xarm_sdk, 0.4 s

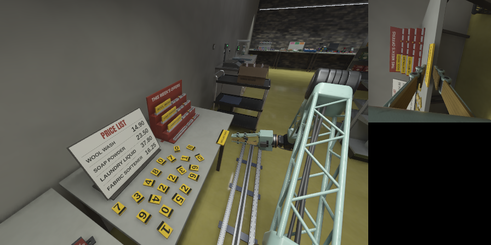R 691 -506 25, 74 62 -25, -19 -16 -97, 26. Base. Head -23 32. Camera 63 175 689, 78 -33 -53, -39 -92 0
arm.set_servo_cartesian([691.2, -505.9, 25.3, -104.3, 0.1, -49.9])
arm.set_gripper_position(127)
base.move(0.0, 0.0, 0.0)
head.move(-23.1, 31.9)

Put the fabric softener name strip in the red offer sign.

arm.set_servo_cartesian([701.2, -497.3, 5.9, -90.9, -0.1, -50.1])
